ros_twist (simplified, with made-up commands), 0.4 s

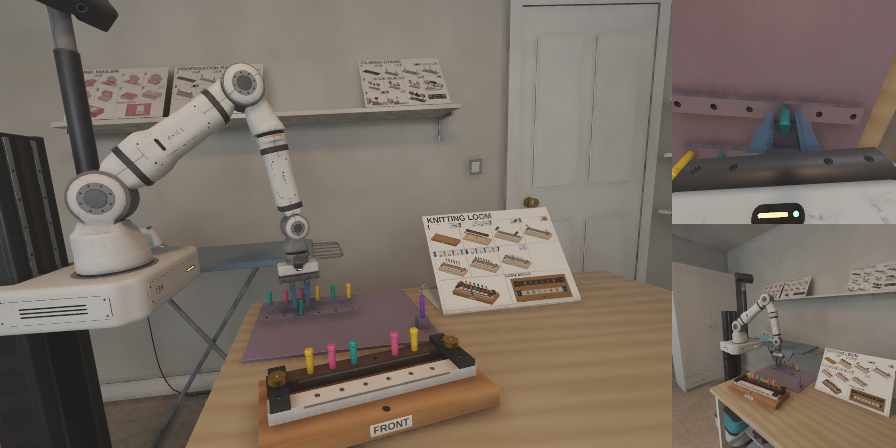R 457 143 56, 0 0 -100, -98 -22 0, 25. Base. Camera 550 -695 406, 2 99 -15, 100 -3 -6

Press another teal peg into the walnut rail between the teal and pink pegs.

twist: {linear: {x: -0.001, y: 0.001, z: -0.001}, angular: {x: 0.00, y: 0.01, z: 0.00}}
gripper: {position: 0.000}
cmd_vel: {linear: {x: 0.000, y: 0.000}, angular: {z: 0.000}}
